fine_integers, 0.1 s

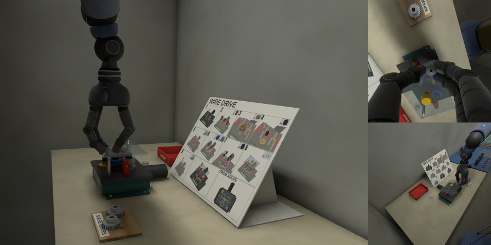R 523 -202 136, 0 0 -100, -87 49 0, 14, tips 0 -19 176, 15 17 177, -15 18 177. Camera 341 -1029 323, 44 89 -14, 90 -44 3
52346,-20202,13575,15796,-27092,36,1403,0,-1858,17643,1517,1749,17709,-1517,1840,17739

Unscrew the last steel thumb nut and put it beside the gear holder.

52369,-20003,13639,21178,-23137,32,19,0,-841,17276,1517,1154,17546,-1517,1110,17511
